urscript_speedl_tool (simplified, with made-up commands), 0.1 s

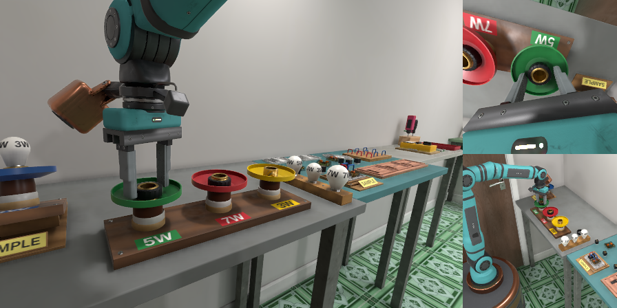R -130 135 360, 0 100 0, -51 0 -86, 54. Camera 978, 1 21 98, 100 -5 0

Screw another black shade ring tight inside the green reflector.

speedl(in_tool([-0.002, 0.003, -0.002, -0.01, 0.01, -2.02]), a=5)
rq_move(129)
